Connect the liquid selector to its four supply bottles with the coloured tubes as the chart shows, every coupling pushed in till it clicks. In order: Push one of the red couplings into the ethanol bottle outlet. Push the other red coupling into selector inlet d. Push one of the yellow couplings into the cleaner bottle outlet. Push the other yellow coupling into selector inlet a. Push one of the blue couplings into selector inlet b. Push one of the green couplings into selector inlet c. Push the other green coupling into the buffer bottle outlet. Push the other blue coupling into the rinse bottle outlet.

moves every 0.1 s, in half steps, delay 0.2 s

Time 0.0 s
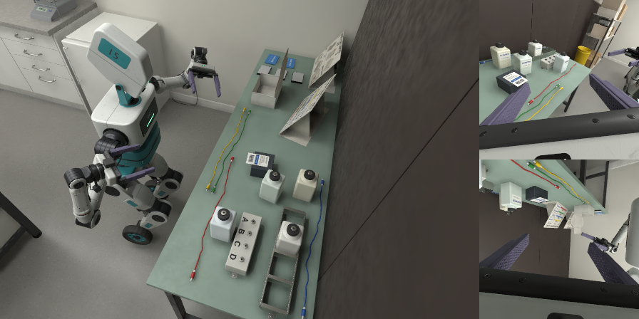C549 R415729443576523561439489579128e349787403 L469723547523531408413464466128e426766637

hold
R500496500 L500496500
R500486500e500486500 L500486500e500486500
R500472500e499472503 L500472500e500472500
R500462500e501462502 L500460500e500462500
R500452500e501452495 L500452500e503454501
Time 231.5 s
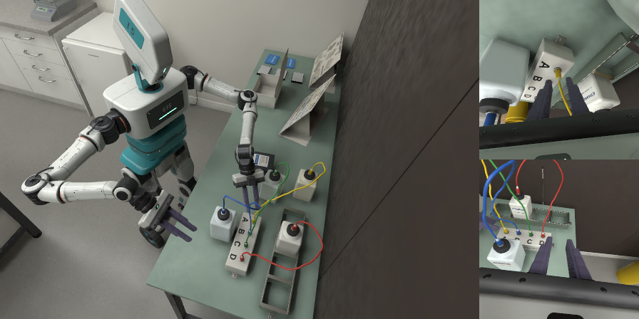C549 R473731359575561475469500405030e348702381 L529775410518582446595500532030e519711521

L507518473
L504512484499498498500
L501504495
hold
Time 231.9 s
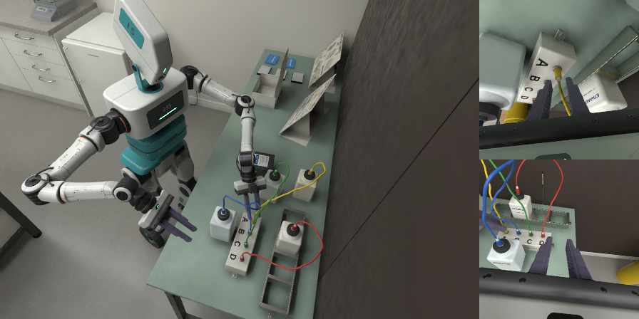C549 R473731359575561475469500405030e348702381 L531779404518582446595500532030e516714515

hold
L500500500500500500470
hold
hold
hold
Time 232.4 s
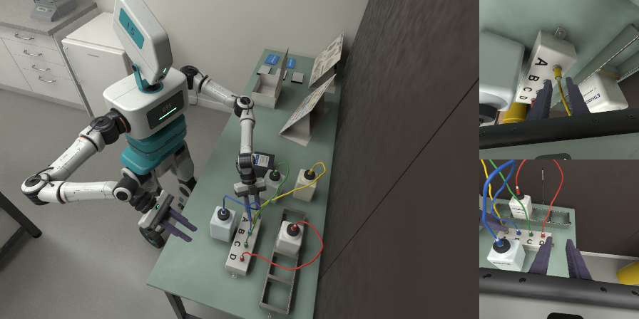C549 R473731359575561475469500405030e348702381 L531780403519582446594500533030e515714514

hold
hold
hold
hold
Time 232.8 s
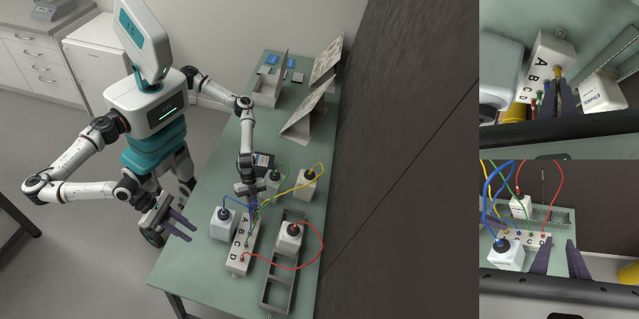C549 R473731359575561475469500405030e348702381 L531780403519582446594500533008e515714514

hold
hold
hold
L500516504503500501500
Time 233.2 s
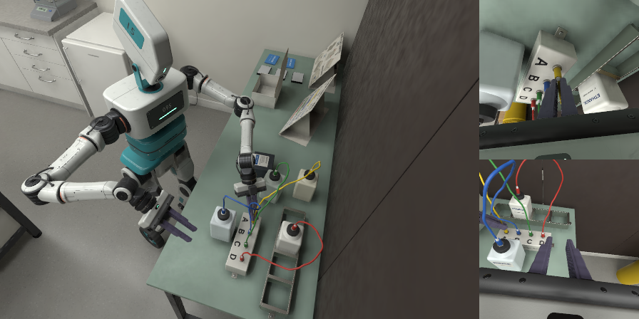C549 R473731359575561475469500405030e348702381 L531780403519582446594500533008e515714514

L501534506505500501500
L501544511506500503500
L501550511508500502500
L502552512
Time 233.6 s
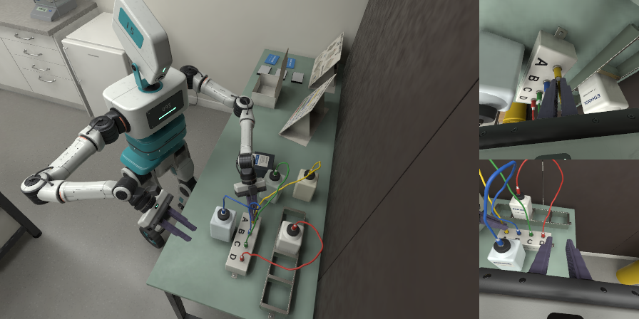C549 R473730359575561475469500405030e348702381 L531780403519582445595500533007e515715514

L502552512511498503500
hold
L501548511
L501528506505500501500
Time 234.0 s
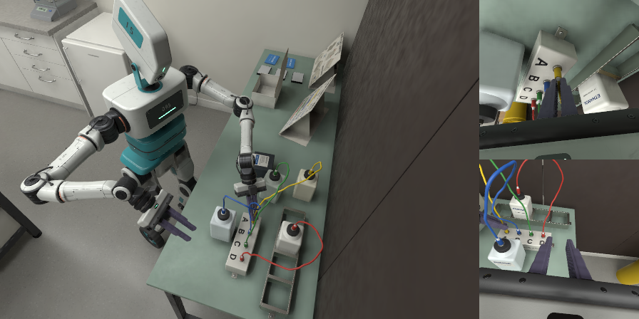C549 R472730359575561475469500405030e348702381 L531780403519582445594500533007e515715514

L501506502502500499500
L500502500
hold
L500502500500500500500
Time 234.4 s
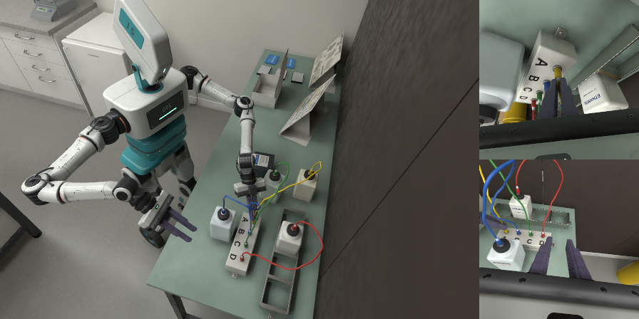C549 R473731359575561475469500405030e348702381 L531780403519582445594500533007e515715515

hold
L500502500500500500523
hold
hold
hold
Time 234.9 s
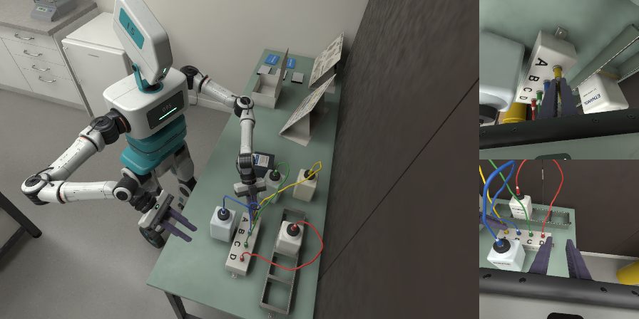C549 R473730359575561475469500405030e348702381 L531780403519582446594500533007e515714514

hold
hold
hold
hold
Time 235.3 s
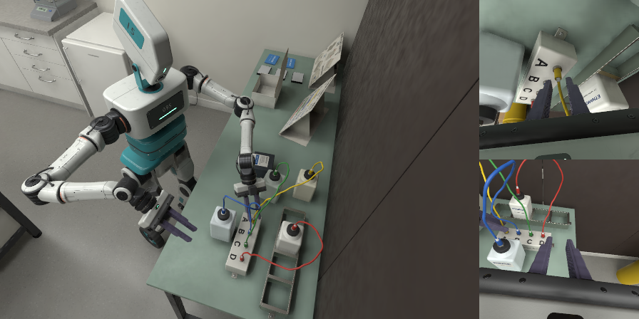C549 R473731359575561475469500405030e348702381 L531780403519582446594500533030e515714514

L499494505
L490468531497500499500
L484440560494500497500
L480422574482502489500
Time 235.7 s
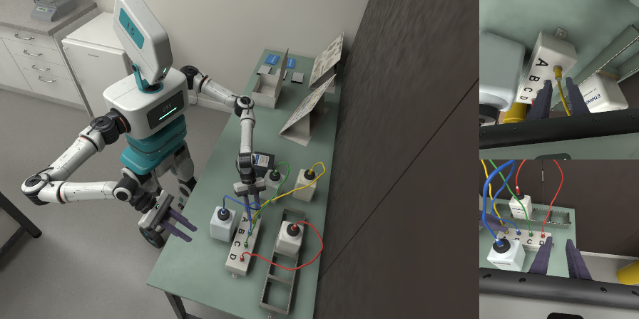C549 R473731358575561475469500405030e348702381 L531779404519582445594500533030e515714515

L478416575470502485500
L474410572467502482500
L471404570467502482500
L464408574475502489500
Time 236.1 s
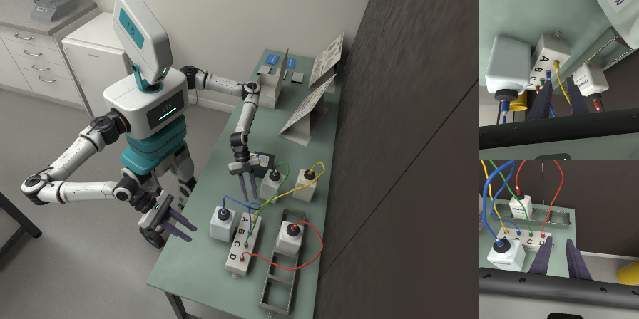C549 R473731359575561475469500405030e348702381 L526762420526570433595496532030e523709535

L459420581486500499500
L460422583496500505500
L463422581505500509500
L467430572508500509500
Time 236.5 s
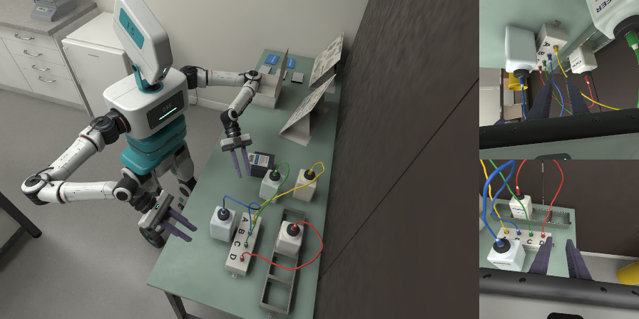C549 R473731359575561475469500405030e348702381 L517743437529557423594496533030e525706557

L473442557507500508500
L483466535
hold
L500498500
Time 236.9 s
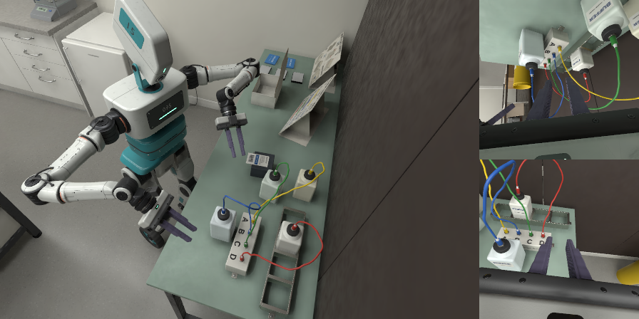C549 R473731359575561475469500405030e348702381 L511728451526561425594500533030e523697569

hold
hold
hold
hold
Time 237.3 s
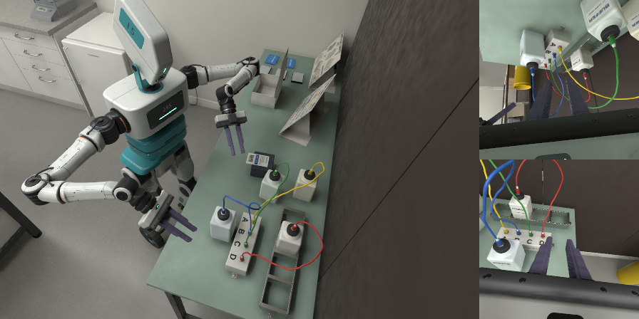C549 R473731359575561475469500405030e348702381 L511728451526561425594500533030e523696570

hold
hold
hold
hold
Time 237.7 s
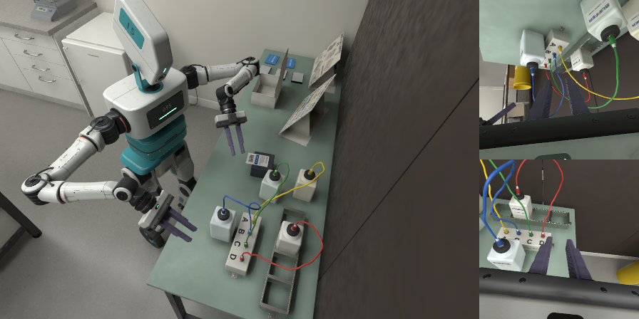C549 R473731359575561475469500405030e348702381 L511728451526561425594500533030e523696570

hold
hold
hold
hold
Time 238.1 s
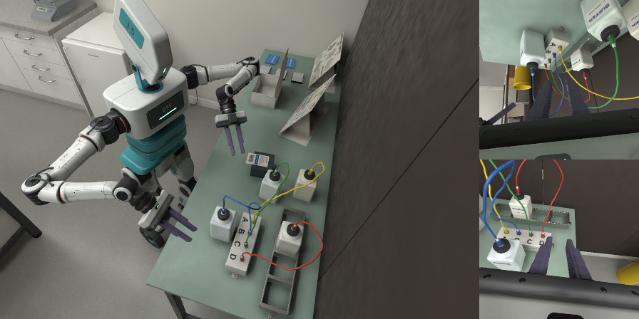C549 R473731359575561475469500405030e348702381 L511728451526561425594500533030e523696570

done
